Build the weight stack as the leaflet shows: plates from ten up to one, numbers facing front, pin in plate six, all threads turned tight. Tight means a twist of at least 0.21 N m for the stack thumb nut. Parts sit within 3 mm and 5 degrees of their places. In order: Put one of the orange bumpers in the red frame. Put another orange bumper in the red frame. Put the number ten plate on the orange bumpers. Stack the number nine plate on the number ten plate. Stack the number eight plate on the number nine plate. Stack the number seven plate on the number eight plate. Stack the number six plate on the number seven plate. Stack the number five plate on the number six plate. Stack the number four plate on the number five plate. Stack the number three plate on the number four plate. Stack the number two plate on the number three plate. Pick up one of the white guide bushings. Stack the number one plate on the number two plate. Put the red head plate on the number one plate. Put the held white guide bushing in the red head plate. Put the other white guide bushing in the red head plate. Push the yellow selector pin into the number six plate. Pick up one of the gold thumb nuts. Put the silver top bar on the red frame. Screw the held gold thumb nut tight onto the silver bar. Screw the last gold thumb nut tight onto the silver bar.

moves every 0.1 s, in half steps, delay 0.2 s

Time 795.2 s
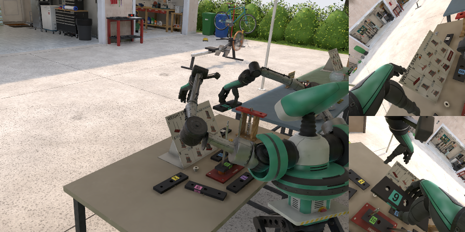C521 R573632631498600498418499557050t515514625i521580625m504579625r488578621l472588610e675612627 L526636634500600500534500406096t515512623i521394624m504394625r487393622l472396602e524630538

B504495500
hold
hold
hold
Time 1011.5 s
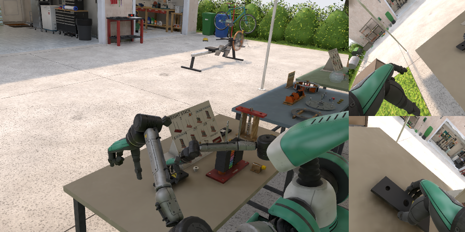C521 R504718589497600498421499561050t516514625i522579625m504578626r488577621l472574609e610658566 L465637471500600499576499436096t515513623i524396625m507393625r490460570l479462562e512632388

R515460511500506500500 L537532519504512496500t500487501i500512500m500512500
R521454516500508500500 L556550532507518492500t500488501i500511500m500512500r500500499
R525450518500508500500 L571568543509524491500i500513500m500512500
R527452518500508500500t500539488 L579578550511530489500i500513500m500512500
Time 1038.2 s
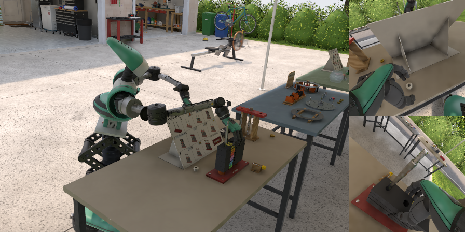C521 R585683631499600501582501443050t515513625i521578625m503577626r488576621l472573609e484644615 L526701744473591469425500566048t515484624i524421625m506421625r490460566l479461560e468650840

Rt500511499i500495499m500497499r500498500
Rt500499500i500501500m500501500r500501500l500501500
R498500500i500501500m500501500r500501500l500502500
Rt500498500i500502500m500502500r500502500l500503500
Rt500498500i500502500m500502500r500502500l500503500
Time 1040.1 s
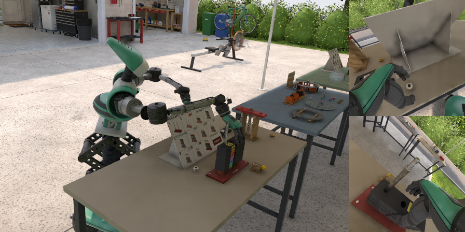C521 R585677631498600501582502443072t515503624i521591625m504590626r488591622l472592608e484643616 L528706742473591469425500566048t515484624i524421625m506421625r490460566l479461560e470652838

R458386531500472498500
R443394540500462498500
R428410551498452498500
R420426556498444500500
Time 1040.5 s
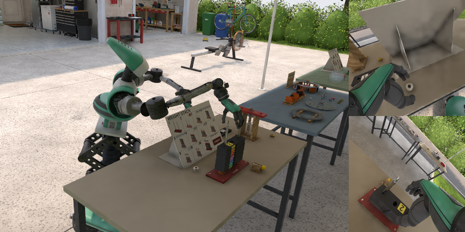C521 R578653635500600500590501457072t515503624i521591625m504590626r488591622l472592608e481635615 L529708741473591469425500566048t515484624i524421625m506421625r490460566l479461560e471653837

R420444558500442500500
R426458555502446500500
R441474542502460500500
R460484527500474500500e481498489
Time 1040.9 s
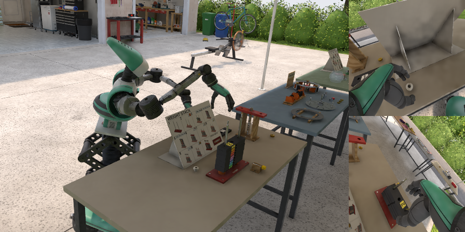C521 R563639647501600499600499493072t515503624i521591625m504590626r488591622l472592608e474635610 L529708741473591469425500566048t515484624i524421625m506421625r490460566l479461560e471653837

R481492515500486500500
hold
hold
hold
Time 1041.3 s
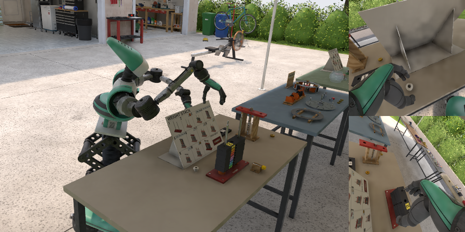C521 R556636651502600499600498509072t515503624i521591625m504590626r488591622l472592608e472634609 L529708741473591469425500566048t515484624i524421625m506421625r490460566l479461560e471653837

hold
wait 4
L502500500
hold
hold
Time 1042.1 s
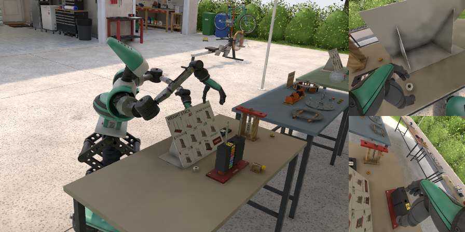C521 R556636652502600499600499510072t515503624i521591625m504590626r488591622l472592608e472634609 L529708741473591469425500566048t515484624i524421625m506421625r490460566l479461560e471653837

hold
L506510494m500501500
L513524487t501492499i500503500m500503499r500500499l500500499
L519546483t500498500i500502500m500502500r499500500l501500500
R500500500 L519560483t500495500i500502500m500502500r500500499l500500499
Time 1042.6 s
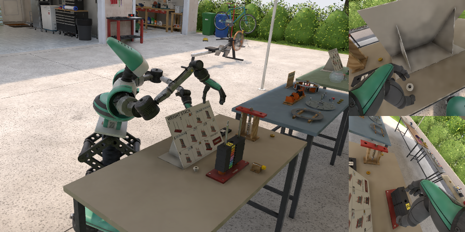C521 R556636652502600499600498510072t515503624i521591625m504590626r488591622l472592608e472634609 L530711740473591469425500566046t515483624i524422625m506422625r490460566l479461560e473654836

L513556489t501487498i499507499m500507499r500499498l500500498e517518483
L506542494t500499500i500501500m500501500r501500500l500501500e511510489
L502520498t501492499i500505500m500505500r500500499l500500499
Lt499508501i501498501m500497501r500500501l500500501
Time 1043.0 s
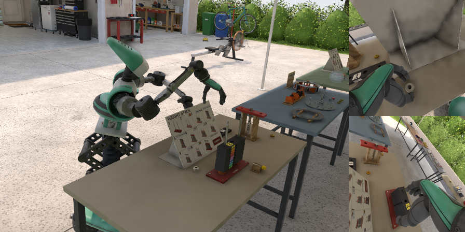C521 R556636652501600499600499510072t515503624i521591625m504590626r488591622l472592608e472634609 L533720738473591470425500566032t516474623i523427625m506427624r490460565l479461558e476658833

hold
Lr500500501
Lt500498501i500503500m500503500
Lt500491500i500510500m500509500
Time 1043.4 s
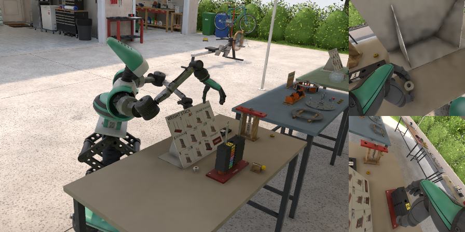C521 R556636652502600499600499510072t515503624i521591625m504590626r488591622l472592608e472634609 L533722738473591469425500566039t515480624i524426626m506425625r490460566l478461559e477658832

Lt500488500i500513500m500512500
Lt500488500i500513500m500512500
Lt500499500i500502500m500501500
Lt501495498i499501498m500500498r500500499l501500499
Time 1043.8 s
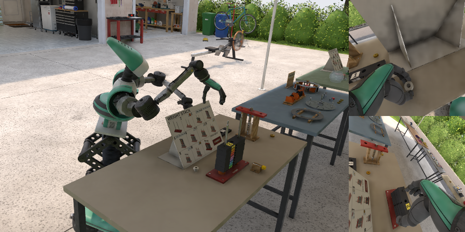C521 R556636652502600499600499510072t515503624i521591625m504590626r488591622l472592608e472634609 L533722738473591469425500566022t515472624i524435626m506434625r490460566l478461559e477658832

Lt501490497i499502498m500501498r500500497l501500497
hold
Lt501491498i499506499m500505499r500500497
Lr500500497l501499498
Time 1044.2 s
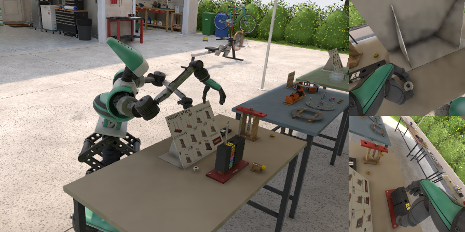C521 R556636652502600499600499510072t515503624i521591625m504590626r488591622l472592608e472634609 L533722738473591469425500566021t515470624i524435625m507434625r490460563l479461557e477658832

Ll501499498
Rt500498500i500502500m500502500r500502500l500502499 L500498500r500500497l500499498
L500484504
L501464508502498498500r500500497l500500498
L505438520504492496500
